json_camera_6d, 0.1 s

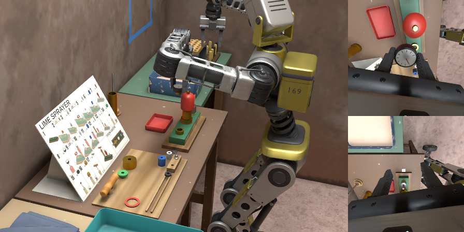R 164 -320 2166, -4 88 47, 100 6 -5, 64. L 19 -113 1917, -4 88 47, 76 33 -56, 46. Base. Camera 1021, 4 -88 -47
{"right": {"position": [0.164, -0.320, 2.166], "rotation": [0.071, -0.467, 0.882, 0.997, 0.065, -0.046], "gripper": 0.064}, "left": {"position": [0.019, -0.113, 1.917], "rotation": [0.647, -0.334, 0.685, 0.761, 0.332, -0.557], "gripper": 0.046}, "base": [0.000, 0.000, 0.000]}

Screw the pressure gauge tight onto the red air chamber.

{"right": {"position": [0.164, -0.321, 2.165], "rotation": [0.071, -0.467, 0.882, 0.997, 0.066, -0.046], "gripper": 0.064}, "left": {"position": [0.039, -0.133, 1.923], "rotation": [0.654, -0.335, 0.678, 0.755, 0.334, -0.564], "gripper": 0.036}, "base": [0.000, 0.000, 0.000]}
